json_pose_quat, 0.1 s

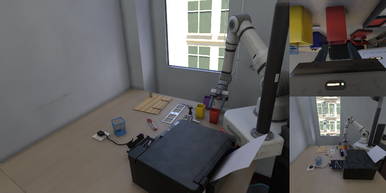R 352 155 106, -57 57 -59, -71 -71 0, 57. Base. Camera -758 722 785, 90 -11 -43, -16 -98 -9
{"arm": {"position": [0.352, 0.155, 0.106], "rotation": [0.174, -0.825, 0.340, 0.416], "gripper": 0.057}, "base": [0.000, 0.000, 0.000]}

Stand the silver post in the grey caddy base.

{"arm": {"position": [0.363, 0.162, 0.138], "rotation": [0.173, -0.853, 0.291, 0.398], "gripper": 0.036}}
